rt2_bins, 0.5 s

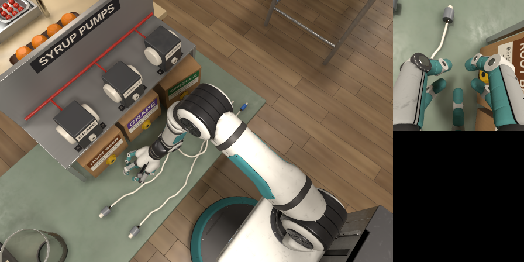R 592 149 137, 30 58 -76, 78 -60 -15, 43, tips 0 -30 146, 28 -9 146, 17 24 146, -18 24 147, -28 -9 146. Base. Camera 245 256 1321, 21 -31 -93, -77 -64 4

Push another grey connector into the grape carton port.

0 127 201 107 122 141 184 185 128 128 128 128 128 128 128 128 128 128 128 128 128 128 128 128 128 128
